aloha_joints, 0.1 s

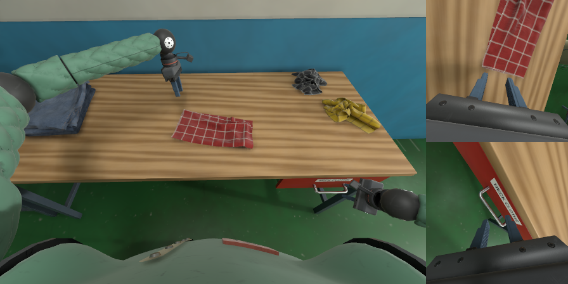R joints 65 101 -118 133 12 -34 3, 388 -543 790, 50 0 -87, 82 -32 47, 34. L joints 74 39 -82 90 93 -89 -46, 808 156 950, -22 -15 -96, -97 11 21, 40. Torso joints 748. Base. Head 0 54. Camera 133 -4 1496, 58 0 -82, 0 -100 0
[1.298, 0.672, -1.434, 1.563, 1.625, -1.557, -0.795, 0.36, 1.133, 1.765, -2.068, 2.318, 0.201, -0.602, 0.059, 0.31, 0.748, 0.000, 0.000, 0.000, -0.001, 0.949]

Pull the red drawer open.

[1.298, 0.672, -1.434, 1.563, 1.625, -1.557, -0.795, 0.36, 1.161, 1.738, -2.179, 2.286, -0.121, -0.587, 0.207, 0.31, 0.748, 0.000, 0.000, 0.001, 0.001, 0.948]
